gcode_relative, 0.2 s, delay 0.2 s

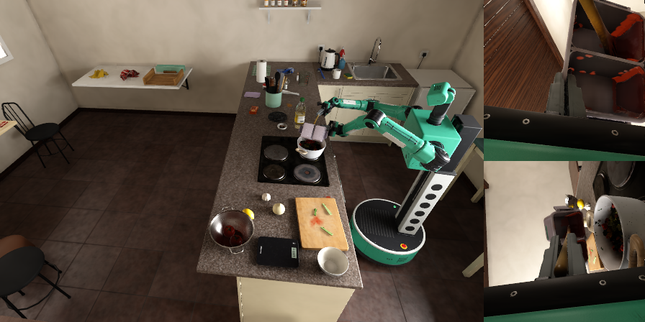R 741 -212 242, 53 84 -10, 0 -13 -99, 8. L 705 -23 259, 79 47 38, 11 51 -85, 2. Base. Camera 834 1633 1305, 21 -73 -65, -97 -25 -3

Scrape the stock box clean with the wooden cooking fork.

T1 G91 G1 X-0.6 Y-3.6 Z7.7 A-3.9 B0.6 C-0.2 S0.4
T2 G91 G1 X0.0 Y0.0 Z0.0 A0.0 B0.0 C0.0 S0.0
